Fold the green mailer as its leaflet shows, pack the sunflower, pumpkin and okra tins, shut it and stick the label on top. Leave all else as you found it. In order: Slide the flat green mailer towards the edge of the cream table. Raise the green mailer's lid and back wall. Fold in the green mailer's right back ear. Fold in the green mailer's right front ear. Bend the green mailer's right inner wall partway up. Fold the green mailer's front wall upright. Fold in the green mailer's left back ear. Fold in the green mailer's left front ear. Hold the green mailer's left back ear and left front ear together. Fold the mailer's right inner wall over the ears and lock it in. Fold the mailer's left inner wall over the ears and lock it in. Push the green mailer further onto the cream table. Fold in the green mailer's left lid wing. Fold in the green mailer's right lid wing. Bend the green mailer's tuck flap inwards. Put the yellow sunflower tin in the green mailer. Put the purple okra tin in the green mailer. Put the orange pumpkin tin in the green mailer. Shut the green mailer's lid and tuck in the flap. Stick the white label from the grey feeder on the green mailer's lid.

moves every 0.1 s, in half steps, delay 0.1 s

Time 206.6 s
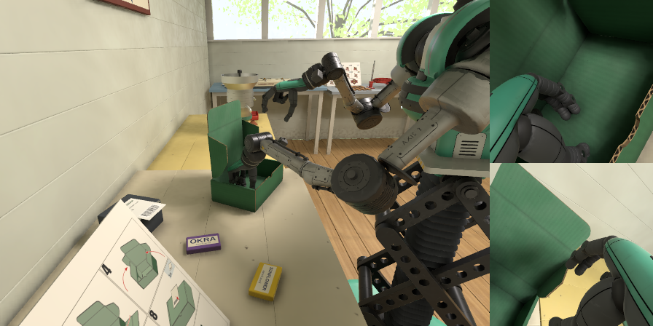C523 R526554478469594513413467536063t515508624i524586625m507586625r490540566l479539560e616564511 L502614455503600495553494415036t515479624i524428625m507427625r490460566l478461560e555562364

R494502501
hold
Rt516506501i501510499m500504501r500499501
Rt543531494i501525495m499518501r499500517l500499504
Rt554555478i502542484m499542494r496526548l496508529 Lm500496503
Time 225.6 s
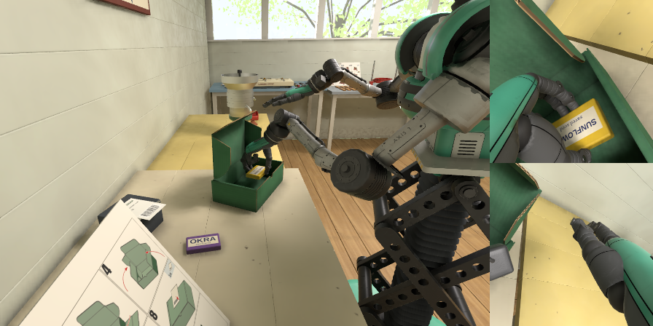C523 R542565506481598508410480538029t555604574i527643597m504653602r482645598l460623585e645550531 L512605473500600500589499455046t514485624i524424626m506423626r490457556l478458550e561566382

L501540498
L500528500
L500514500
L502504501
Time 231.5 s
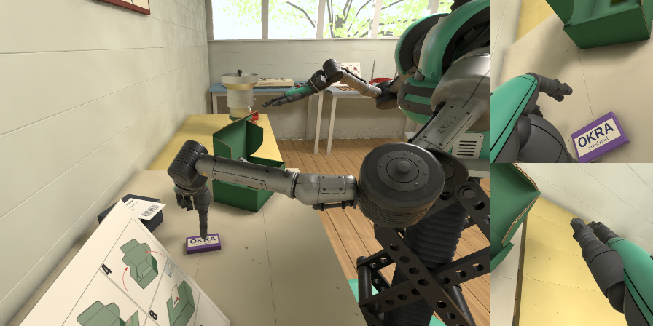C523 R542565506481598508410480538029t555604574i527643597m504653602r482645598l460623585e645550531 L474598391501600501520500402096t515512623i524394624m506394625r490460566l479461559e552546334

hold
hold
hold
hold
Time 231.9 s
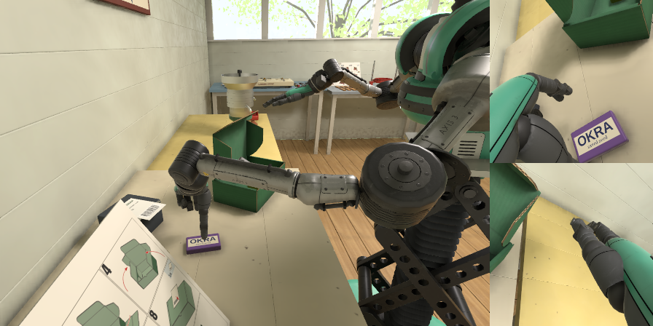C523 R542565506481598508410480538029t555604574i527643597m504653602r482645598l460623585e645550531 L474598391500600500520500402096t515512623i524394624m506394625r490460566l479461559e552546333

hold
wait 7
L500504500t500498501i500501500m500501500
L499530502t500490501i500506501m500507500
L499556502500502500500i500511501m500512500
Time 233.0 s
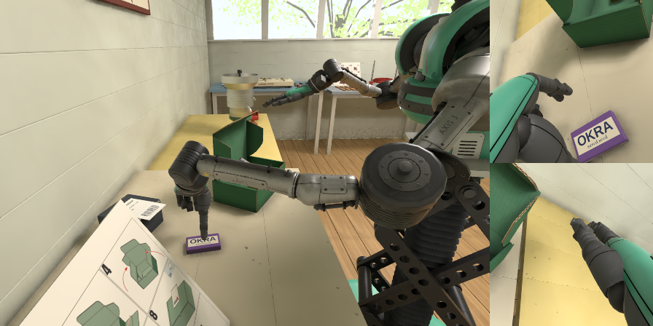C523 R542565506481598508410480538029t555604574i527643597m504653602r482645598l460623585e645550531 L474599391500600500520500402096t515511623i524395624m506394625r490460566l479461559e552546333

L502560501i500507500m500511500
L502548501t500496500i500505500m500506500
L500540500t500495500
L500536500t500498500i500503500m500501500
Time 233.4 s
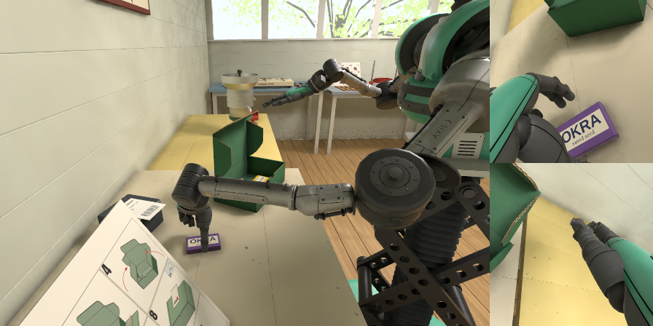C523 R542565506481598508410480538029t555604574i527643597m504653602r482645598l460623585e645550531 L474610391501600500519500402080t515501624i524405625m506406625r490460566l479461559e552550337

L501522498
hold
hold
hold
Lt500494500i500506500m500505500
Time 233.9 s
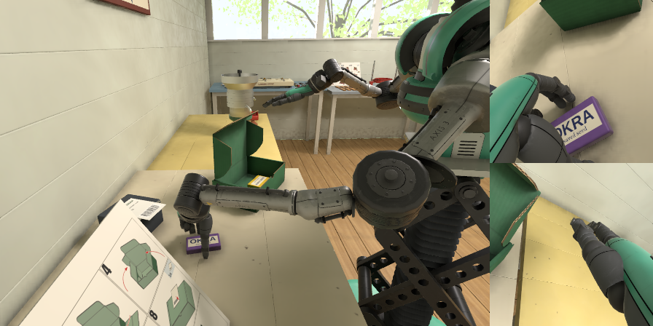C523 R542565506481598508410480538029t555604574i527643597m504653602r482645598l460623585e645550531 L474614391500600500519500402076t515499624i523407625m506407625r490460566l479461559e552551339

hold
Lt500494500i500506500m500505500
Lt500494500i500506500m500505500
Lt500494500i500506500m500505500
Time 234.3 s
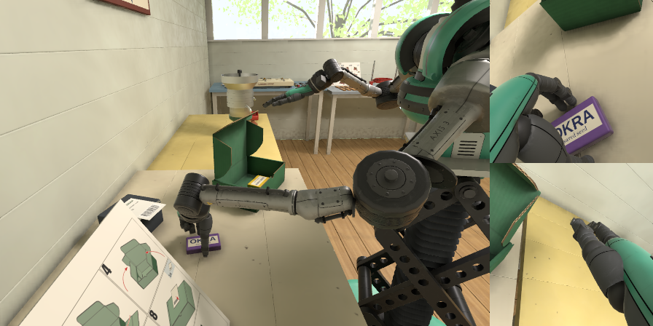C523 R542565506481598508410480538029t555604574i527643597m504653602r482645598l460623585e645550531 L474614391500600500519500402065t515493624i523414625m506412625r490460566l479461559e552551339

Lt500495500i500506500m500505500
Lt500496500i500505500m500505500
Lt500496500i500505500m500505500
Lt500496500i500505500m500505500
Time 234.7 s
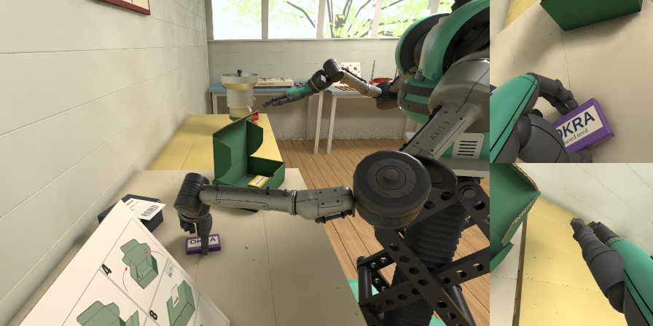C523 R542565506481598508410480538029t555604574i527643597m504653602r482645598l460623585e645550531 L474614391500600500519500402052t515487624i523421625m506419625r490460566l479461559e552551339

Lt500501500i500500501m500505500
Li500499500m500505500
Lt500496500i500502500m500501500
Lt501487499i500506499m500502499r500500498l500500498
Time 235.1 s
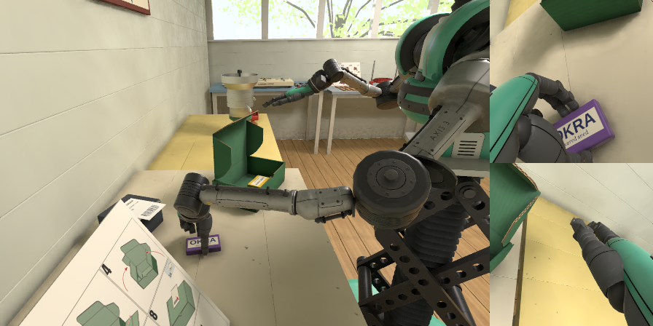C523 R542565506481598508410480538029t555604574i527643597m504653602r482645598l460623585e645550531 L474614391500600500519500402051t515488624i524422626m506423625r490460566l479461559e552551339

Lt501480498i499508499m500505499r500500497
Li499508499m500507498l501500497
Lt501482497i499510498m500509498r500500497
Lr500500497l501499498
Lr500500497l500500498
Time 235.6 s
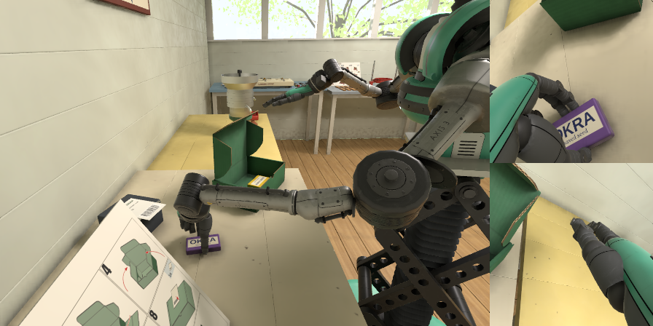C523 R542565506481598508410480538029t555604574i527643597m504653602r482645598l460623585e645550531 L474614391500600500519500402047t515485624i523423625m506422625r490460563l479461556e552551339

Li499510499r500500497l500500498
hold
Lr500499497l500499498
hold
hold
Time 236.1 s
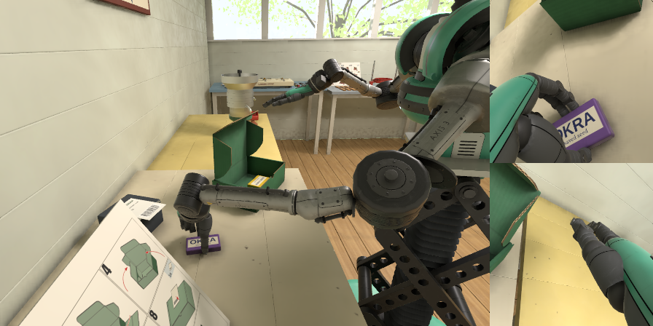C523 R542565506481598508410480538029t555604574i527643597m504653602r482645598l460623585e645550531 L474614391500600500519500402047t515485624i524423625m506422625r491460559l479460553e552551339

Lr499499499l500499498
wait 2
Lr500499499
Le508516513
L502500501e512526524
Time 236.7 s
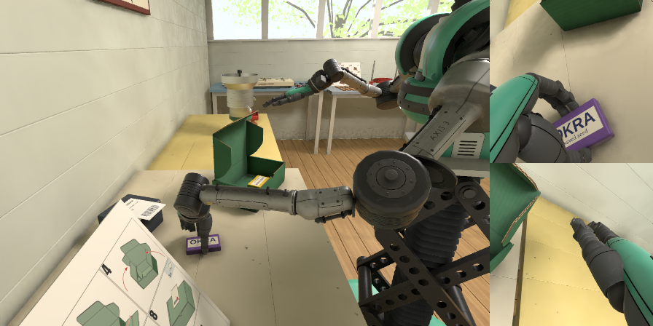C523 R542565506481598508410480538029t555604574i527643597m504653602r482645598l460623585e645550531 L474614391500600500519500402047t515485624i524423625m506422625r490458556l478458551e552551339

Le513528527
Le510524527
Le508520523
hold
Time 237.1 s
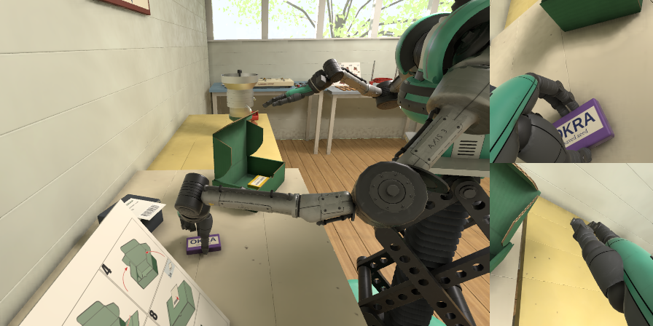C523 R542565506481598508410480538029t555604574i527643597m504653602r482645598l460623585e645550531 L474614391500600500519500402047t515485624i524423626m506422625r490458556l478458551e555556344

hold
hold
L500464500
L503428502500498500500
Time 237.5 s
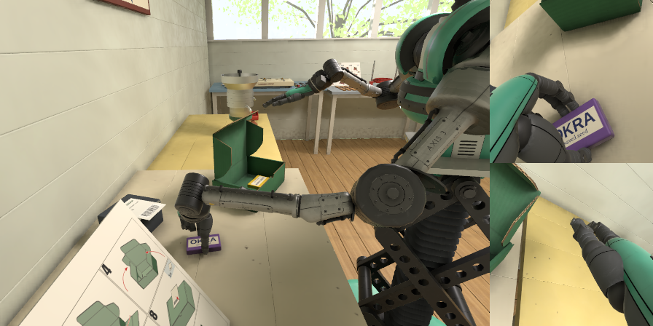C523 R542565506481598508410480538029t555604574i527643597m504653602r482645598l460623585e645550531 L474614391500600500519500402047t515485624i524423626m506422625r490458556l478458551e555558346

L515420511500492500500
L531436522500486500500
L549454538500476500500
L566468552500466500500
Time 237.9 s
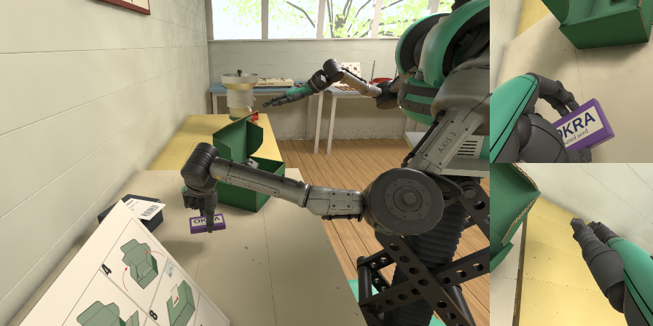C523 R542565506481598508410480538029t555604574i527643597m504653602r482645598l460623585e645550531 L479599394500600500527500404047t515485624i524423626m506422625r490458556l478458551e558557340

L575476560501462498500
L577476561501462498500
L575478564501462498500e545530506
L574480566500462500500e539532521
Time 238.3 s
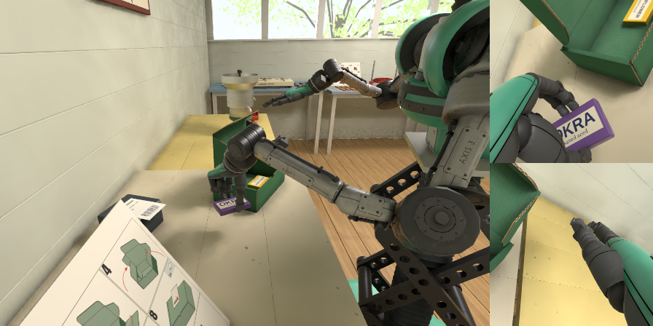C523 R542565506481598508410480538029t555604574i527643597m504653602r482645598l460623585e645550531 L494593406500600500552500414047t515485624i524423626m506422625r490458556l478458551e568563335

L570484573500462500500
L566488582500464497500
L559492589500464497500
L546492593500464500500
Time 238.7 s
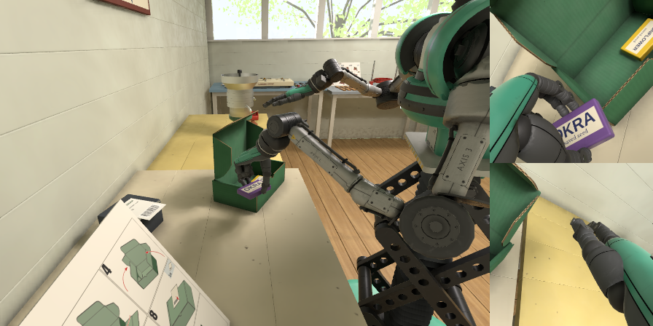C523 R542565506481598508410480538029t555604574i527643597m504653602r482645598l460623585e645550531 L509590422501600500573499432047t515485624i524423626m506422625r490458556l478458551e575569342

L521494597500464500500
L496498598500466500500
L468502593500476500500e460492590
L450504580499488502500e438472559
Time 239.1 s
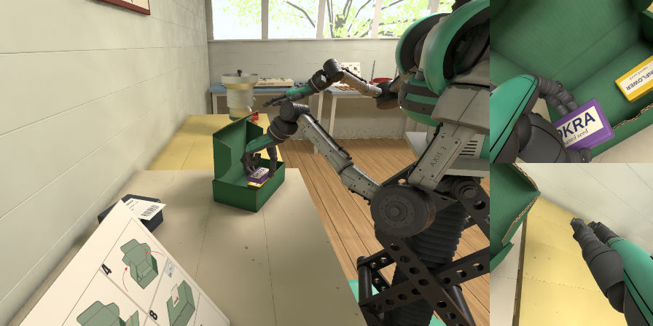C523 R542565506481598508410480538029t555604574i527643597m504653602r482645598l460623585e645550531 L512590443501600500588499452047t515485624i524423626m506422625r490458556l478458551e574574361

L460504545e448474527
L482502514
hold
hold
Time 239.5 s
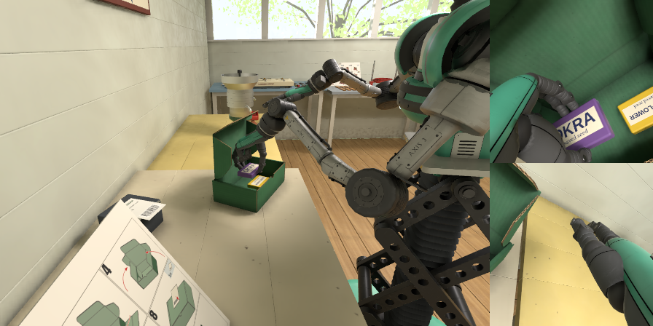C523 R542565506481598508410480538029t555604574i527643597m504653602r482645598l460623585e645550531 L505591451500600499589499455047t515485624i524423626m506422625r490458556l478458551e565570370

hold
hold
L498500499
hold
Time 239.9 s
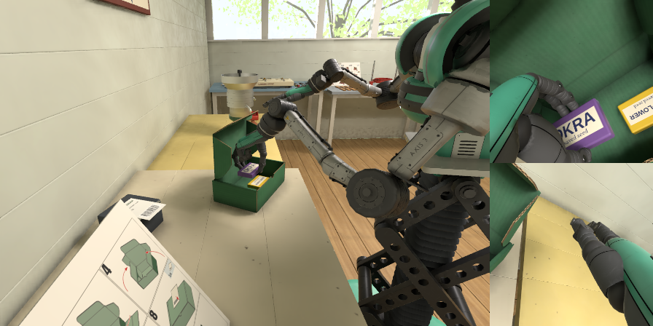C523 R542565506481598508410480538029t555604574i527643597m504653602r482645598l460623585e645550531 L505591451500600499589500455047t515485624i524423626m506422625r490458556l478458551e566570369

hold
hold
L489528502
L479558505500502500500
L481570506
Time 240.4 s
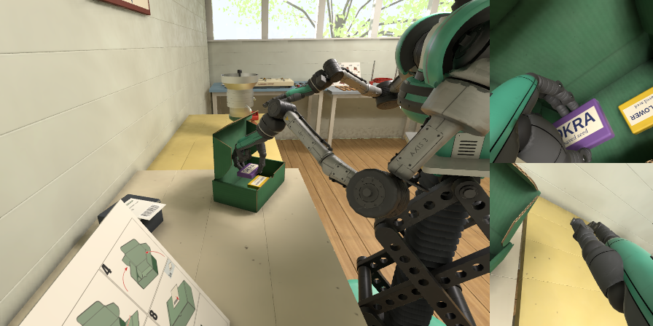C523 R542565506481598508410480538029t555604574i527643597m504653602r482645598l460623585e645550531 L504593451500600500589500455047t515485624i524423626m506422625r490458556l478458551e566570369

L488566503502502501500
L496560502502502501500
L500552500
L500540500
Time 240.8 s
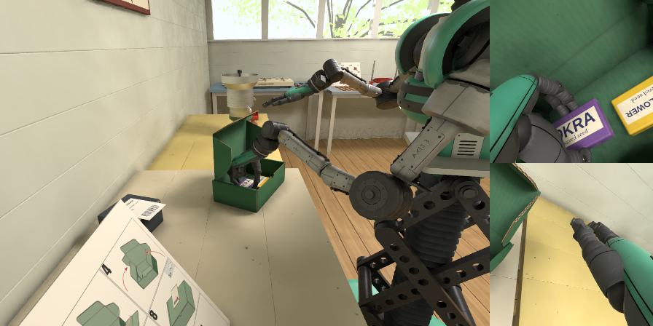C523 R542565506481598508410480538029t555604574i527643597m504653602r482645598l460623585e645550531 L501607452500600500588500453047t515485624i524423626m506422625r490458556l478458551e568571369

L500530500500500500500
L500516500
hold
hold
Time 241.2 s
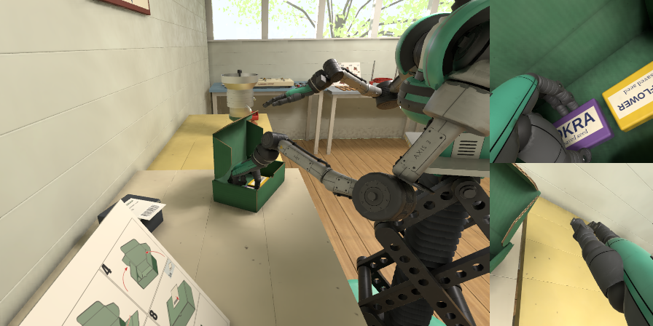C523 R542565506481598508410480538029t555604574i527643597m504653602r482645598l460623585e645550531 L501613452500600500588500453047t515485624i523423625m506423625r490458556l478458551e569572369

Lt500491499i500505499m500504499
L501502498t500501500i500501500m500501500
L501500498i500499500m500499500
Lt500501500i500498500m500498500
Lt500501500i500497500m500497500
Lt500502500i500497500m500497500
Lt500508500i500491500m500492500r500500503l500501503
Lt500512500i500487500m500488500r500501504
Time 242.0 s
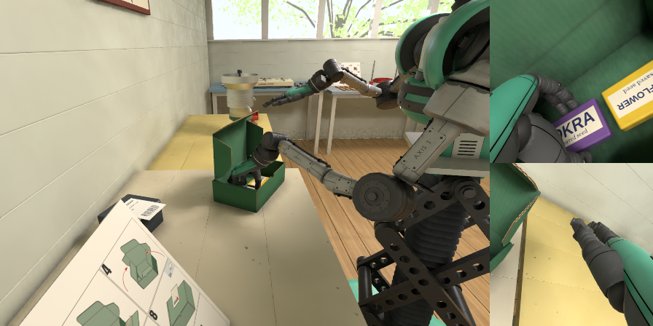C523 R542565506481598508410480538029t555604574i527643597m504653602r482645598l460623585e645550531 L501613452500600500588500453054t515488624i524419625m506419625r490458556l478458551e569572369

Lt500516500i500484500m500484500r500503505l501502506
Lt500517499i500484499m500483500r500501505l500501504
Lt501513499i500488499m500486500r500500504l500500502
Li500493499r500499503l500500502
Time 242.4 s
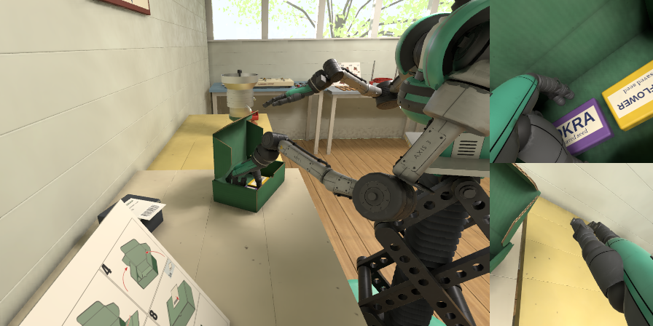C523 R542565506481598508410480538029t555604574i527643597m504653602r482645598l460623585e645550531 L501613452500600500588500453093t515508624i524399625m506399625r490460562l478460557e569572369

Li500497499r500500502
Lt500501500r500500502
Ll500500501
Ll500500501
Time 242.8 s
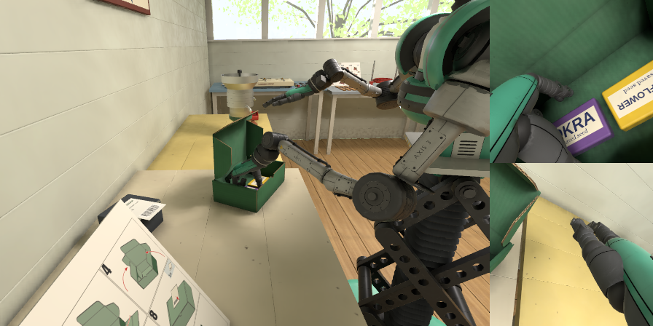C523 R542565506481598508410480538029t555604574i527643597m504653602r482645598l460623585e645550531 L501613452500600500588500453096t515512623i524398625m506394625r490460565l478461558e569572369

hold
Ll501500501
hold
L500498500
hold
L500496500
L501478498
L502442497
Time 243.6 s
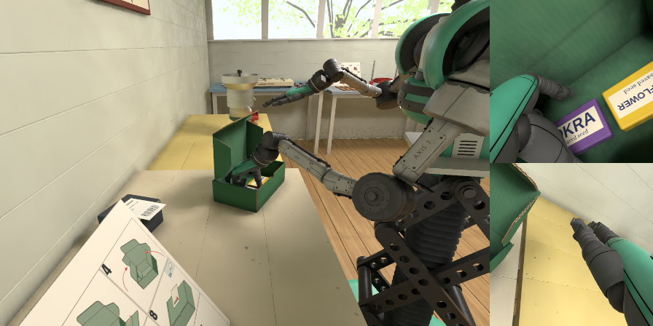C523 R542565506481598508410480538029t555604574i527643597m504653602r482645598l460623585e645550531 L501613452500600500588500453096t515512623i524398626m506394625r490459566l479461559e569572369

L506414495
L514404491
L530418475
L551448450500502500500e512504449
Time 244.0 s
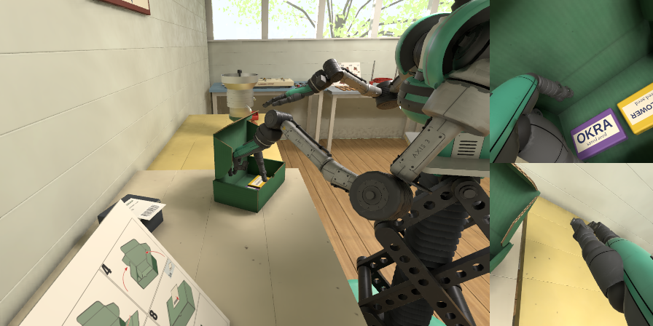C523 R542565506481598508410480538029t555604574i527643597m504653602r482645598l460623585e645550531 L504595450500600500588500453096t515511623i524398626m506394625r490459566l479461559e567571368

L552476424500506500500
L536490405498514499500
L506494396500508497500
L475498398500494497500
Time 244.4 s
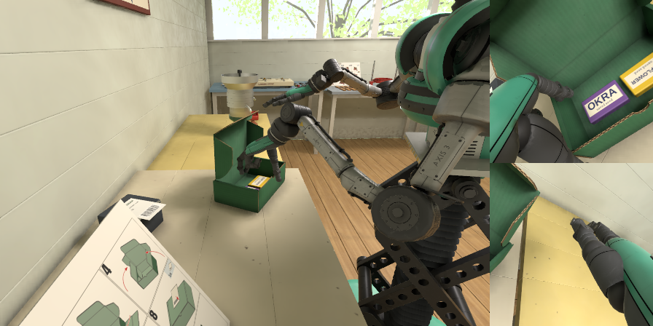C523 R542565506481598508410480538029t555604574i527643597m504653602r482645598l460623585e645550531 L512590434499600500585501448096t515512623i524398626m506394625r490459566l479461559e571571354

L453500404498478499500
L441502411500470500500
L437502417500466500500
L432504424500462500500
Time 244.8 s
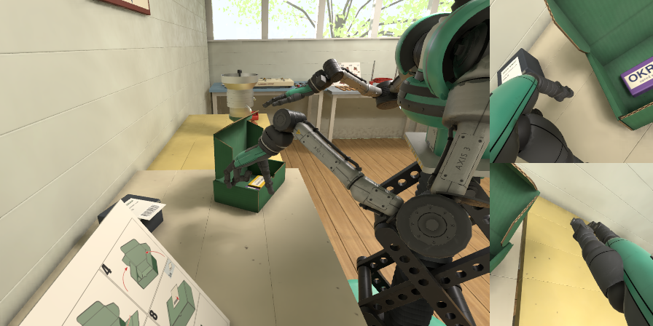C523 R542565506481598508410480538029t555604574i527643597m504653602r482645598l460623585e645550531 L502590414500600501593500462096t515512623i524398626m506394625r490459566l479461559e574569341

L428504433502462501500
L426506439503462500500
L426504442503462500500
L425506443503462502500
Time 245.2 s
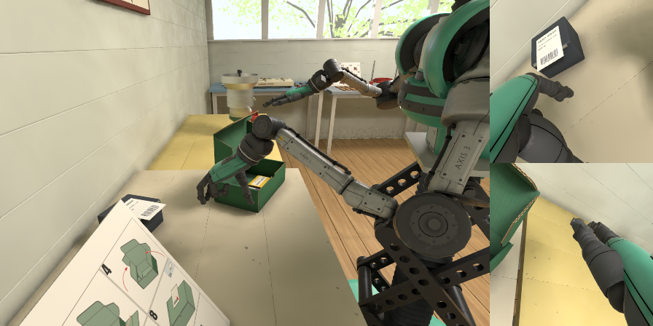C523 R542565506481598508410480538029t555604574i527643597m504653602r482645598l460623585e645550531 L487591400500600502599500490096t515512623i524398626m506394625r490459566l479461559e572568341

L425506443503462502500
L426506442503460502500
L426504442502460501500
L425504443502462501500
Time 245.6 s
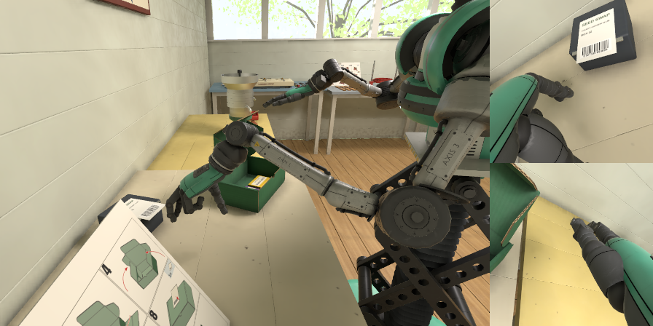C523 R542565506481598508410480538029t555604574i527643597m504653602r482645598l460623585e645550531 L471592388499600505598500518096t515512623i524398626m506394625r490459566l479461559e567567346

L425506443502462501500
L425506443503462502500
L426506442503462502500
L426504442503462502500
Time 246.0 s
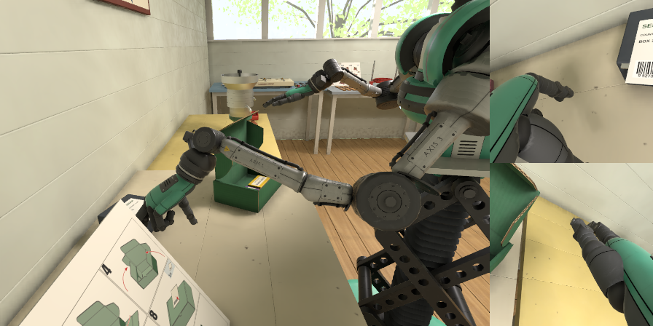C523 R542565506481598508410480538029t555604574i527643597m504653602r482645598l460623585e645550531 L455593376497600507590500544096t515512623i524398626m506394625r490459566l479461559e558563352

L443504456502470501500
L471500479499484502500
hold
L502498501499500502500
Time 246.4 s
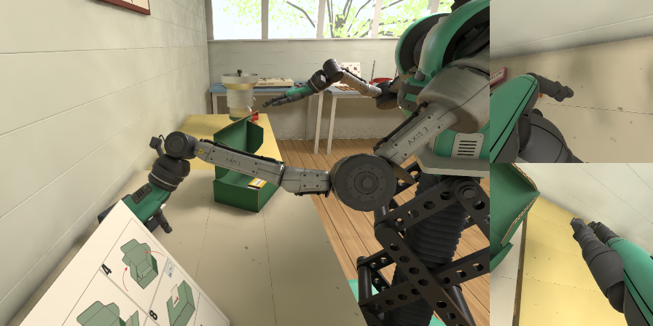C523 R542565506481598508410480538029t555604574i527643597m504653602r482645598l460623585e645550531 L445594368495600507580499559096t515512623i524398626m506394625r490459566l479461559e550556357

hold
hold
hold
L503500492 B501500498
L507500483500498500500 B501500495
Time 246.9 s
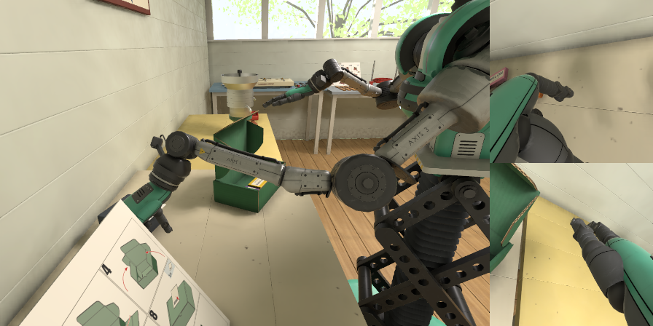C523 R542565506481598508410480538029t555604574i527643597m504653602r482645598l460623585e645550531 L445594368495600507581500559096t515512623i524398626m506394625r490459566l479461559e550556357

L512500474500496500500 B502501491
L516498467500494500500 B503501487
L520500458500492500500e516508467 B504502484
L522502452500492500500 B504502481
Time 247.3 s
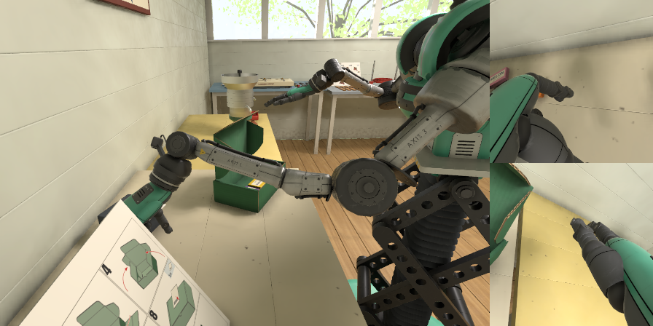C523 R543565509482598508411480540029t555604574i527643597m504653602r482645598l460623585e647550531 L446594368495600507580500560096t515512623i524398626m506394625r490459566l479461559e550558356

L526500447500492500500 B505502479
L528498444500492500500 B506501478
L528498444500492500500 B506501478
L527500446500492500500 B505502478
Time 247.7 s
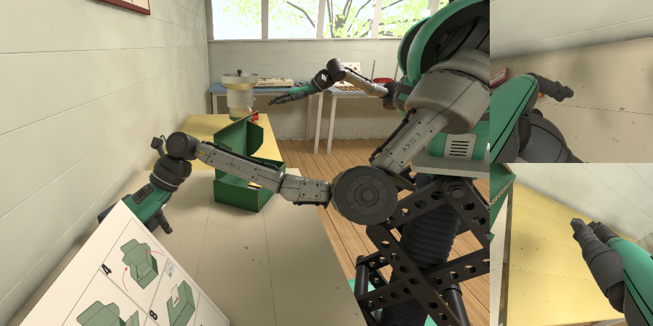C523 R547565514482598510413480546029t555604574i527643597m504653602r482645598l460623585e651550530 L445594368494600507580500559096t515512623i524398626m506394625r490459566l479461559e549560352

L526500450501492498500 B505502479
L524500450500492497500 B504502481
L520500458498492499500 B504501484
L517500466500494500500 B503501487
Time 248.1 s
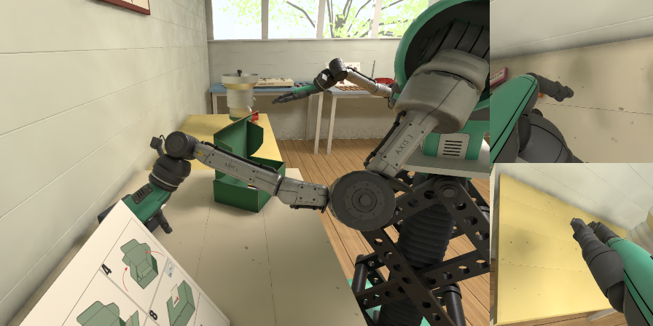C523 R550565518483598511416480551029t555604574i527643597m504653602r482645598l460623585e656550528 L445594368495600507580500559096t515512623i524398626m506394625r490459566l479461559e547562351

L513498475500496500500 B503501490
L508498486 B501501493
L503500492
L502500494
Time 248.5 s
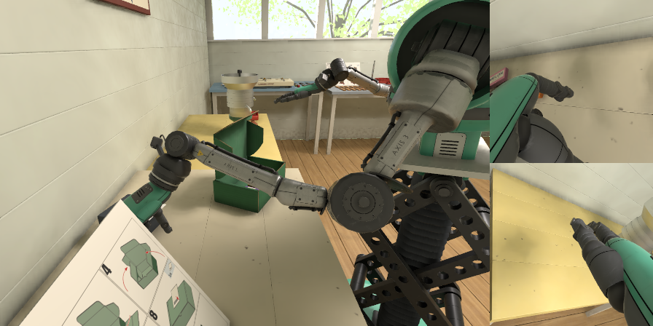C523 R552565521483598511418480553029t555604574i527643597m504653602r482645598l460623585e658550527 L445594368495600507581500559096t515512623i524398626m506394625r490459566l479461559e547562350

L505500494500498500500 B501500499
L504500491 B501500496
L507500487500498500500 B502500494
L508500481500498500500 B502500493
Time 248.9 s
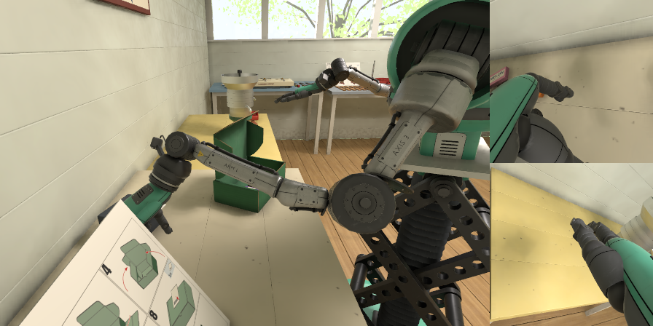C523 R553565521483598511418480554029t555604574i527643597m504653602r482645598l460623585e659550527 L445594368495600507580500559096t515512623i524398626m506394625r490459566l479461559e547563350

L511498478500496500500 B502501492
L512498474500496500500 B502501490
L514500471500496500500 B503501489
L516500467500494500500 B503501488
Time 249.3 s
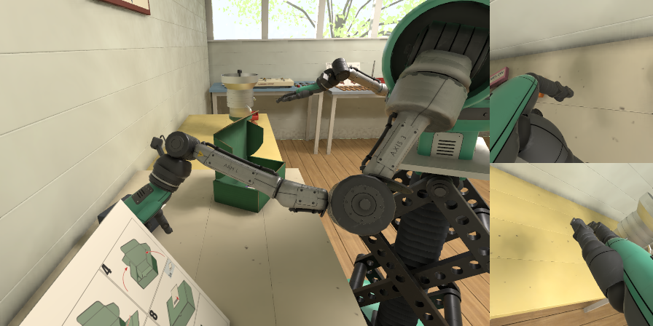C523 R555565523483598512420480556029t555604574i527643597m504653602r482645598l460623585e660550526 L446594368495600507581500559096t515512623i524398626m506394625r490459566l479461559e547563349

L517500466500494500500e518498476 B503501486
L517498463500494500500 B503501485
L519498460500494500500 B504501485
L522500459500494500500 B504501484
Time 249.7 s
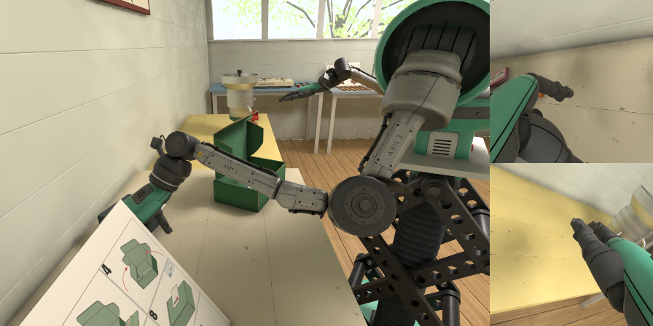C523 R558565526484598512422480559029t555604574i527643597m504653602r482645598l460623585e663550525 L446594368495600507580500560096t515512623i524398626m506394625r490459566l479461559e546563348

L522500456500494500500 B504501483
L522500456498492499500 B504502482
L523500455498492499500 B504502482
L523500455500492500500 B504502482
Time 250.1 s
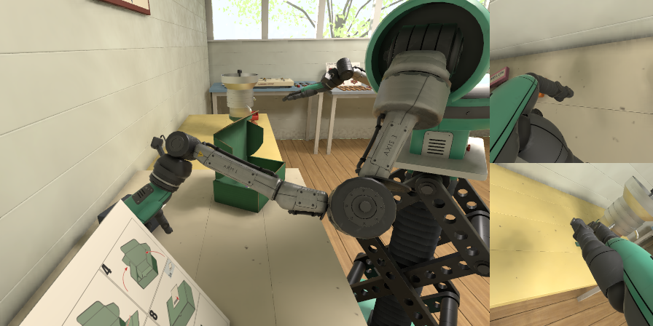C523 R561565530485598513425480563029t555604574i527643597m504653602r482645598l460623585e667550523 L446594368495600507580500560096t515512623i524398626m506394625r490459566l479461559e546564347

L522500452500492500500 B504501482
L524500453500494500500 B505501482
L523500455498494499500e525498476 B505501482
L522500456498492499500e524496478 B504502482
